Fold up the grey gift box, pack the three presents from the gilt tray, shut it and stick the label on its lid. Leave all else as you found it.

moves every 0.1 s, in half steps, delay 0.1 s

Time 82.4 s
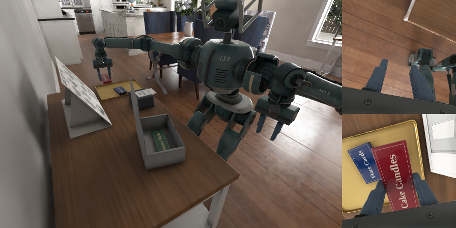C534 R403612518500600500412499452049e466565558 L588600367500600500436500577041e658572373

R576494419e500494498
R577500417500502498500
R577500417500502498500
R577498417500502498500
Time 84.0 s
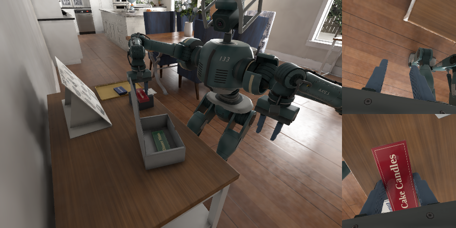C534 R469608453499600500409500460049e456556526 L588600367500600500436500577041e658572373

R577502425500508500500
R560504411500506498500
R542506398498506498500
R528506391498506500500e527496395
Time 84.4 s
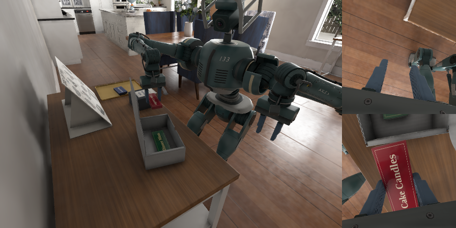C534 R485608438500600501406500465049e458553506 L588600367500600500436500577041e657572373

R524508390e536500395
R522506390498504500500e543502400
R520508391498504500500e550506403
R520506389498506500500
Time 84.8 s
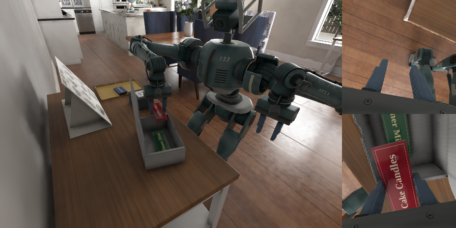C534 R491610415500600501405500468049e465553484 L588600367500600500436500577041e658572373

R520506397
R512504434498502500500
hold
hold
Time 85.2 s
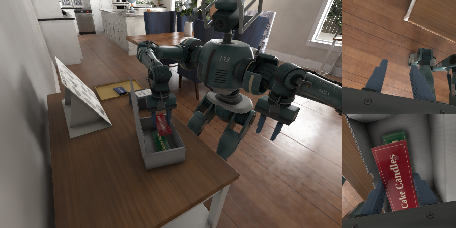C534 R495611395500600501404500471049e476555467 L588600367500600500436500577041e658572373

hold
hold
hold
R498530500
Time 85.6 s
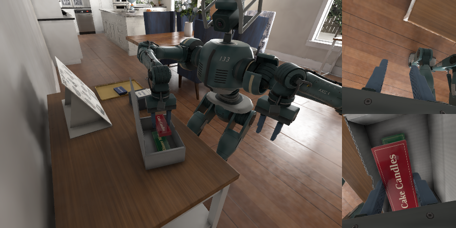C534 R495611395500600500404500471049e476555467 L588600367500600500436500577041e658572373

R498562498
R498580498e497538495
R500572500e499532494
R500552500e498522500
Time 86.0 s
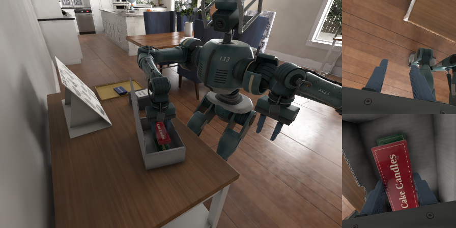C534 R494623395500600500404500471049e475560467 L588600367500600500436500577041e658572373

R500532500
R500522500
R500520500500500500514
R500512500
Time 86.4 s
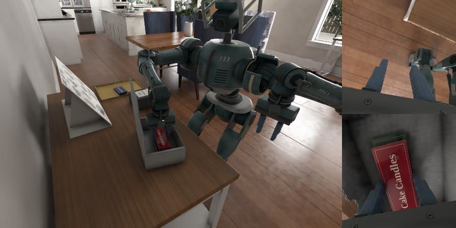C534 R495631395500600500404500471049e475564466 L588600367500600500436500577041e658572373

hold
hold
hold
hold
R500456500
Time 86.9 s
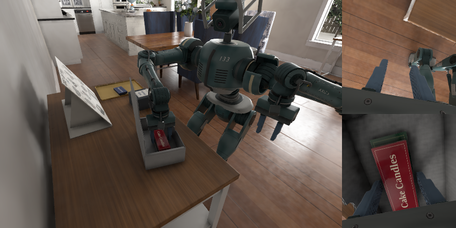C534 R495632395500600500404500471063e475565466 L588600367500600500436500577041e658572373

R500412502500500500519
R499392513e495442515
R495408530e486446530
R485440561500496500500e465462555
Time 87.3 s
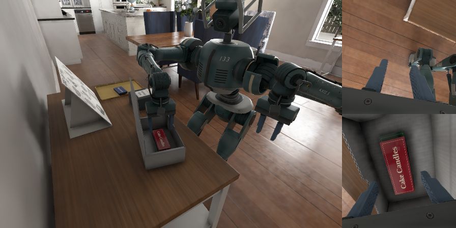C534 R494615397500600500404500471081e475558468 L588600367500600500436500577041e658572373

R478474591502492500500e448480579
R475492606502492500500e445490593
R475498608502492500500e450496597
R475498608500492500500e458496602
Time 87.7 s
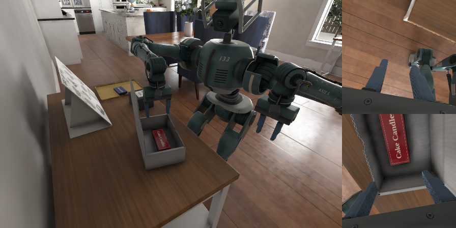C534 R490609415500600500406500467082e466552483 L588600367500600500436500577041e658572373

R473498609500492500500
R473498607502492500500
R469498606502492500500
R460498603502492500500
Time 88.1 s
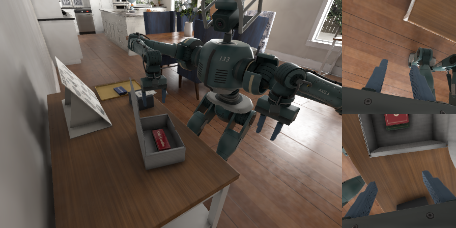C534 R485608437500600499408499461082e458552504 L588600367500600500436500577041e658572373

R451500601502492500500
R444502595502494500500e503516610
R437504590502494500500e511514604
R432502589502494500500e518518605
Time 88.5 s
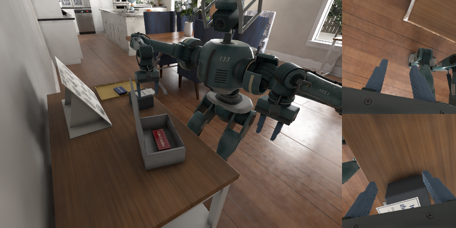C534 R475608458500600499410499457082e457556528 L588600367500600500436500577041e658572373

R432502587502494500500e522524597
R431502585500494500500e529522590
R431504585500494500500
R430504588
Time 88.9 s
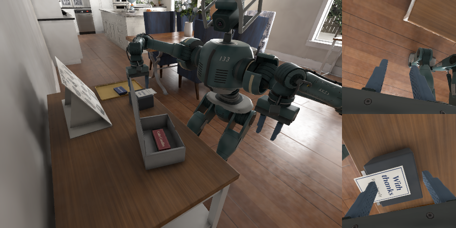C534 R460609476500600499412500453082e461560548 L588600367500600500436500577041e658572373

R431502585502496500500
R431502585502494500500
R431502585500494500500
R431504585500494502500
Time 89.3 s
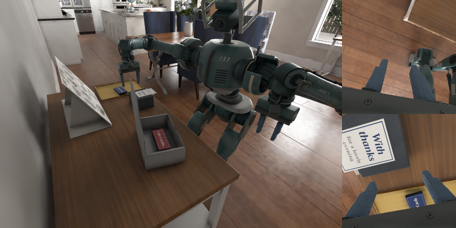C534 R446609494501600500414500450082e469565563 L588600367500600500436500577041e658572373

R431502585500494502500
R431502585500494502500
R431502585500494500500
R431502585500494500500
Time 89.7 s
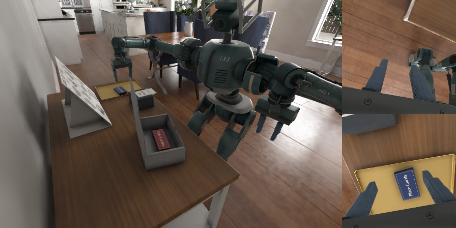C534 R432610512500600500416500446082e475568571 L588600367500600500436500577041e658572373

R431502585500494500500
R431502585500494502500
R436502578
R458502551500498502500
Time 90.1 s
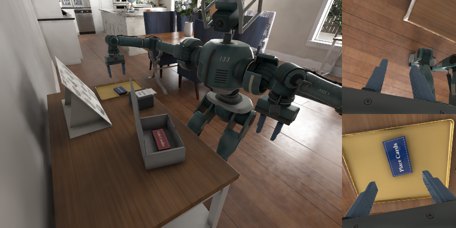C534 R418610530501600500418500442082e477569573 L588600367500600500436500577041e658572373

hold
hold
hold
hold
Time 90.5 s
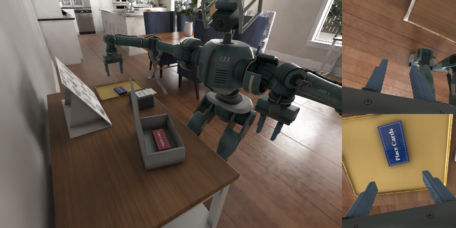C534 R414610535500600500419500442082e477569573 L588600367500600500436500577041e658572373

hold
R512522481500500500488
R525546464
R531558456502498500500
R529560458
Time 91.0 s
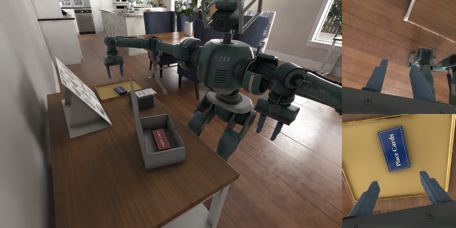C534 R416615531500600500419500442069e477569573 L588600367500600500436500577041e658572373

R522566468
R512570481
R506554492
R502536498
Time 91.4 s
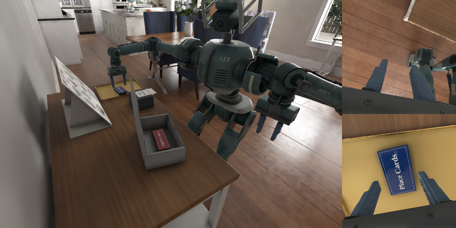C534 R421628524500600501419500441070e477570573 L588600367500600500436500577041e658572373

R500524500
R500522500
R500514500
hold
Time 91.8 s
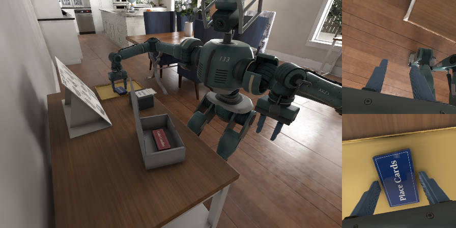C534 R421635524500600500419500441070e477570573 L588600367500600500436500577041e658572373

hold
hold
R500500500500500500460
R500500500500500500460
R500500500500500500460
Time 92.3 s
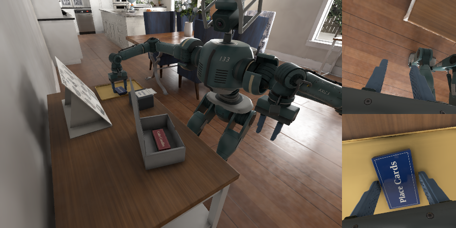C534 R421635524500600500419500441065e477570573 L588600367500600500436500577041e658572373

R500500500500500500460
R500500500500500500490
R500500500500500500490
R500474500500500500490
R500430500
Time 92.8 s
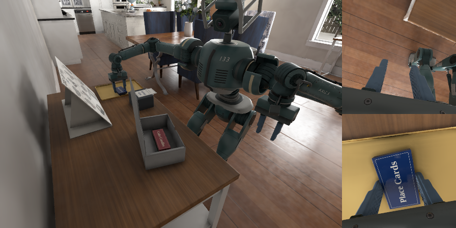C534 R421635524500600500419500441057e477570573 L588600367500600500436500577041e658572373

R502396498
R505388495
R515406474
R532438441500502500500
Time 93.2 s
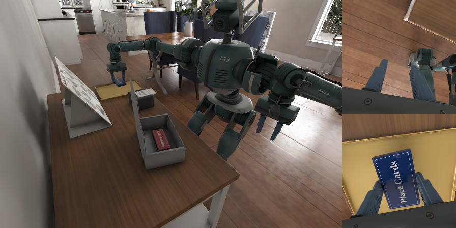C534 R422618523500600500419500441057e477569573 L588600367500600500436500577041e658572373

R546470414500504500500
R553488402
R555496401500504498500
R555498401500504498500e467490452
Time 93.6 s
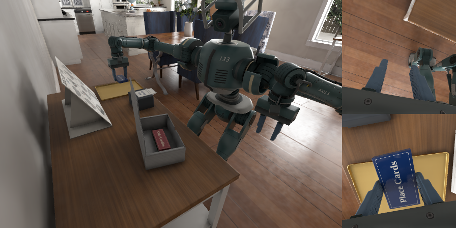C534 R430609508499600500418500443057e472568568 L588600367500600500436500577041e658572373

R553498400500504500500e466484448
R553498400500504500500
R555498401500504500500
R555498401
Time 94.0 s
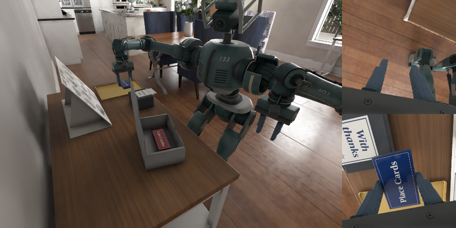C534 R441608487499600501416500445057e465565557 L588600367500600500436500577041e657572373

R558498403500504500500
R563498406
R570498412500506500500e478486423
R581498422498510500500e485484425
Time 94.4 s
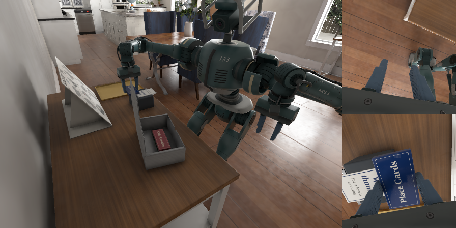C534 R453608467499600501415500448057e458564540 L588600367500600500436500577041e657572373

R589498432498512500500e490486428
R595500441500512498500e493490426
R593500440500514498500e496490421
R585500431500514500500e501490407
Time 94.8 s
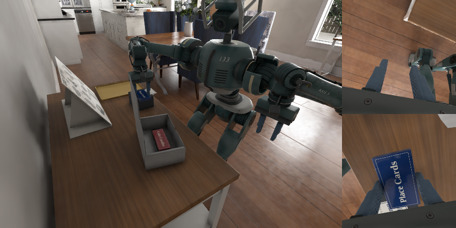C534 R471608452499600500411500454057e456561524 L588600367500600500436500577041e657572373

R571502416500512500500e509488395
R552504402500510500500
R535506394498508500500
R525508392498508500500
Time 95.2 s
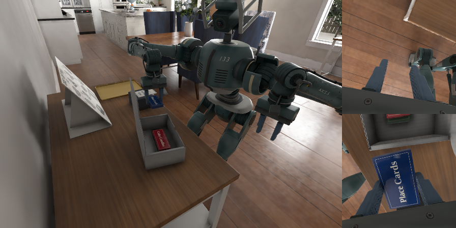C534 R486608435500600501407500463057e457558503 L588600367500600500436500577041e657572373

R522508390498508498500
R522506388500508498500
R520506389498506500500e555500401
R520506389498506502500e565498405
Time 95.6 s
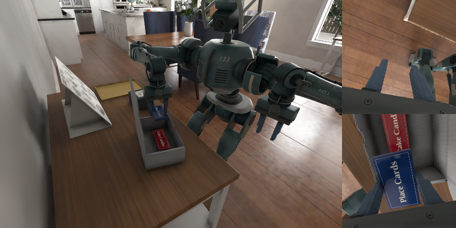C534 R491610412501600501405501468057e465559481 L588600367500600500436500577041e657572373

R515504412498506500500e555500428
R506502455
hold
R496500501
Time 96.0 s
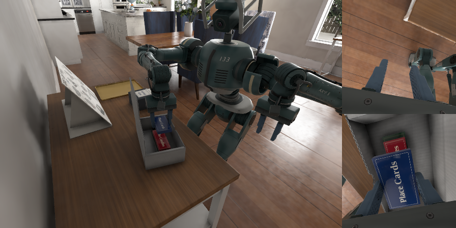C534 R495611395500600501404501472057e476559467 L588600367500600500436500577041e657572373

R498500500
R498512500
R498536500
R498554500
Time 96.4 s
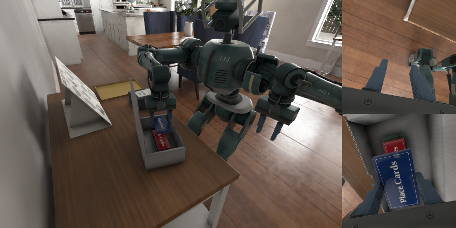C534 R495612395500600500404500472057e475560467 L588600367500600500436500577041e657572373

R500560498
R500550500
R500536500
R498524500
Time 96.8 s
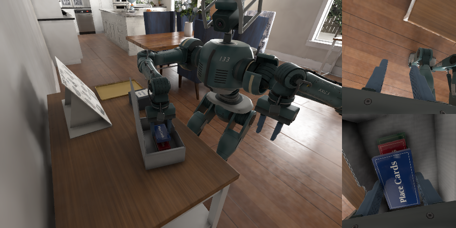C534 R495623395500600501404501471057e475566467 L588600367500600500436500577041e658572373

R500520500
R500516500500500500514
R500508500
hold
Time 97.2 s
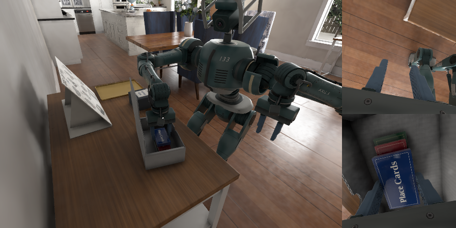C534 R494628395500600501404501471059e475569467 L588600367500600500436500577041e658572373

hold
hold
hold
R500462500e500472502
R500424500500500500489
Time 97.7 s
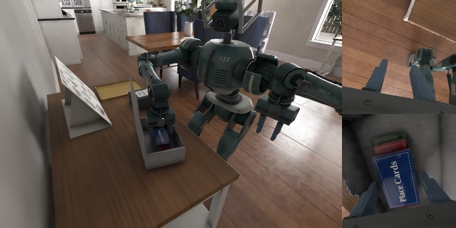C534 R494628395500600501404501471071e475569467 L588600367500600500436500577041e658572373

R499406506498502500500
R498414517500508500500
R491428541500522500500
R490444564500536500500
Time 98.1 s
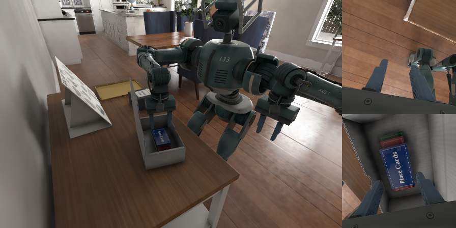C534 R494611397500600500403500474060e474560468 L588600367500600500436500577041e657572373

R485454579500544500500e460468567
R485460577502542500500
R491476549502526500500
R496492519502510500500
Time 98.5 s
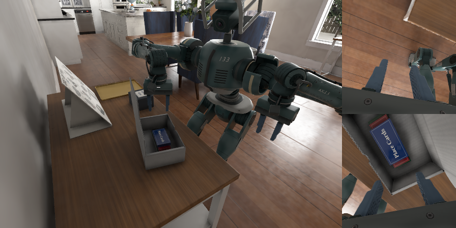C534 R491600411500600499400500501060e467553481 L588600367500600500436500577041e657572373

hold
hold
hold
B499503497
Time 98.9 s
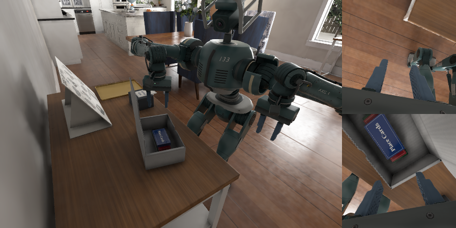C534 R491599413500600500400500506060e466553483 L588600367500600500436500577041e657572373

B499507493
B498513487
B497517482
B495522477
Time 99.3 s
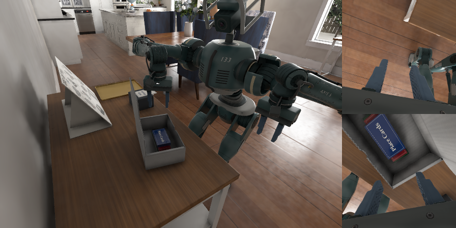C534 R492599413500600500400500508060e468553483 L587600364500600500438500579041e657572370

B494526473
B494530470
B494533466
B494536464
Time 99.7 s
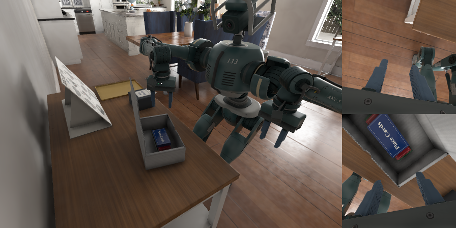C534 R496599414500600500401500516060e476553485 L587600357500600500445500583041e657572357

B493538462
B493539460
B493539460
B493538460
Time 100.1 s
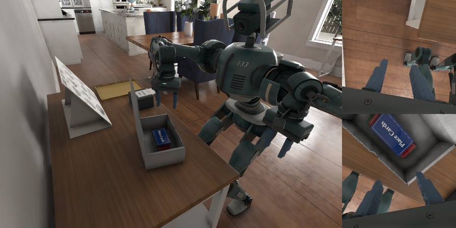C534 R501599413500600500404500527060e489553486 L585600347500600500455500589041e655572340

B493537462
B494536463
B494534466
B495530469
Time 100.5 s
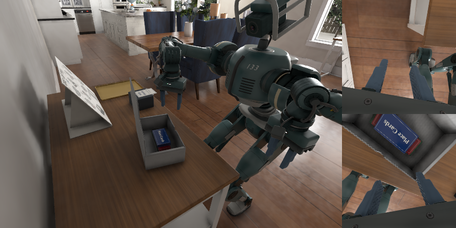C534 R505599412500600500407500538060e502553486 L582600337500600500465500594041e650572322

R500500500 B495526473
B496522477
B496518481
B497513486
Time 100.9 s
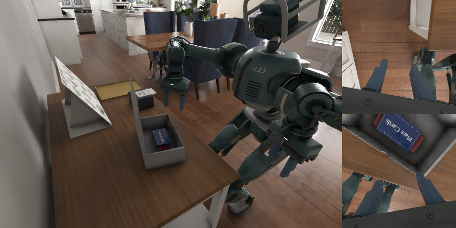C534 R508599411500600500410500544060e512553485 L579600330500600500472500596041e646572309

B498508492
hold
hold
hold
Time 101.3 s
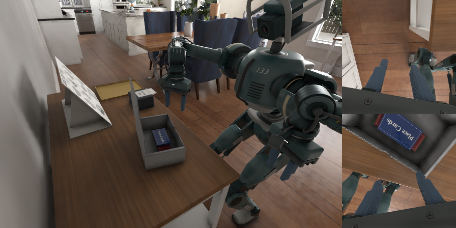C534 R509599411500600500411500546060e515553484 L578600328500600500474500597041e644572305

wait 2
R500498500 L500498500
R500488500e500488500 L500488500e500488500
R500470500e500470500 L500470500e500470500
R500454500e500456500 L500454500e500456500
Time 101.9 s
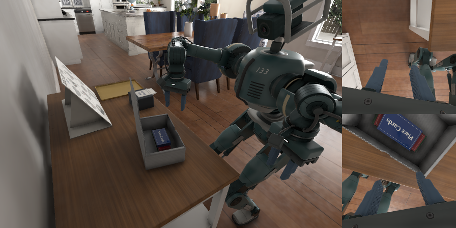C534 R509598411500600500411500546060e515552484 L578599328500600500474500597041e644571305

R500448500e500452500 L500448500e498452500
R500448500e500452500 L500450500e498452500
R500456500e500454500 L500456500e500454500
R500470500e500464500 L500470500e502464502
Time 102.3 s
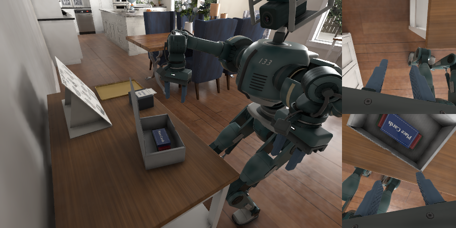C534 R509588411500600500411500546060e515542484 L578589328500600500474500597041e644562305

hold
hold
L500500500
hold
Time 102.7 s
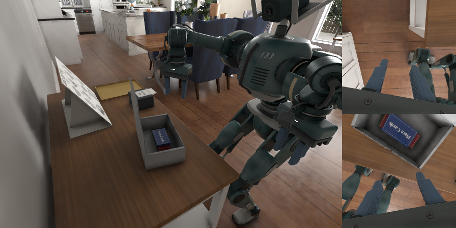C534 R509584411500600500411500546060e515538484 L578585328500600500474500597041e644557305

hold
R485490487501480514460 L454500513507518511500
R468482475502462528460 L409500523513538522500
R460478468504452534460 L387502528516546527500
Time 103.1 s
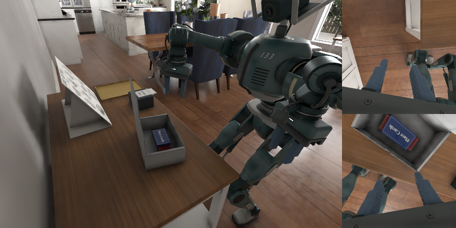C534 R507583409494600500408494538051e515537484 L572585330495600503482496598041e643556305

R460480470504452534460 L386502530517548529500
R462478470502452534463 L386500530515548531500
R462476470502452534500e506478492 L386500530515546531500e444458498
R463476472504452534500e506478499 L387500528517546531500e439460502
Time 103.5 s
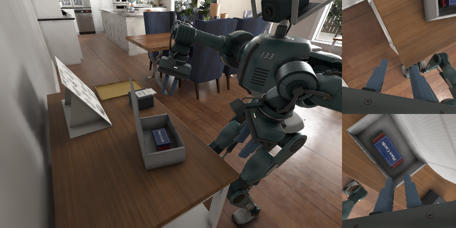C534 R499579403470595496405470504015e517533479 L549585336479596519518484597041e632546303

R463472472504454534500 L387500528517546529500
R457460465499466533500 L387502528515546529500
R449442456496478530500 L387500528515544529500
R444426451494490528500 L389498527517544529500
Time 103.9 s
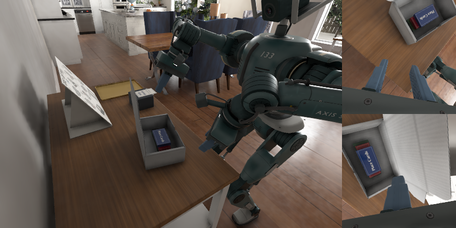C534 R491571396450586486417449478000e518530478 L526586342471588538551481584041e617539304

R439422448494496526500 L393496524517544529500
R423444452494500518500 L399494523517546529500e407512525
R409478459e513506450 L404490520517546531500
R418532474498500502500 L407486515515546531500
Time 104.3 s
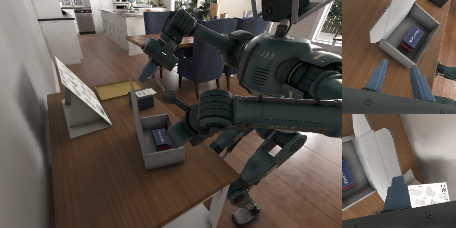C534 R476558386439577482426436478000e521526470 L504585347470576558578484560041e598540308

R443566482 L411486516515544529500e392550549
R472558492 L425494521514538524500e402554557
L441508528510530518500e415554558
R500502500 L462518533507516511500e450540540
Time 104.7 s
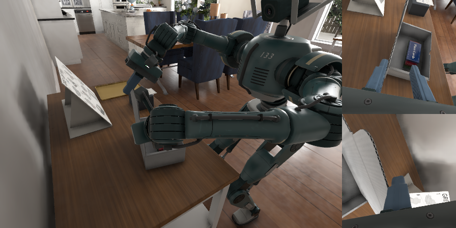C534 R466568383438577482427436477000e521532464 L487583351477564574594495533041e577549318

L478528540
L487534540
L489534541
L489534540
